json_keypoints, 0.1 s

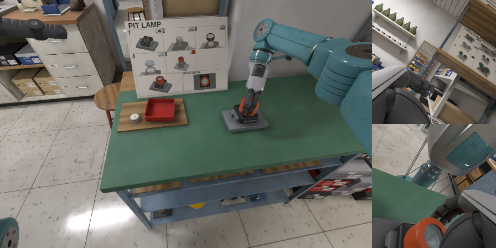R 562 -354 84, 0 0 -100, -77 64 0, 69, tips 15 4 125, 22 89 126, 3 89 125. L 514 103 402, 44 -90 -7, -86 -40 -31, 96, tips 15 12 123, 21 -106 124, 4 -106 125. Base. Camera 200 -21 455, 65 -18 -73, -27 -96 0
{"right": {"points": [562.0, -353.8, 204.4, 596.3, -382.6, 84.5, 527.7, -325.4, 84.4], "thumb": [15.0, 4.4, 124.6], "index": [21.9, 88.9, 125.6], "middle": [3.5, 88.5, 125.2]}, "left": {"points": [461.3, 210.6, 409.5, 463.4, 79.9, 383.5, 563.6, 125.9, 419.7], "thumb": [15.1, 11.9, 123.1], "index": [21.2, -105.6, 124.3], "middle": [4.1, -106.1, 125.3]}, "base": [0.0, 0.0, 0.000]}

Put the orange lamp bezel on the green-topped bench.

{"right": {"points": [562.0, -353.7, 204.5, 588.0, -390.1, 84.5, 536.0, -317.7, 84.4], "thumb": [15.4, 4.8, 124.6], "index": [20.9, 88.7, 125.6], "middle": [3.6, 89.4, 125.2]}, "base": [0.0, 0.1, 0.000]}
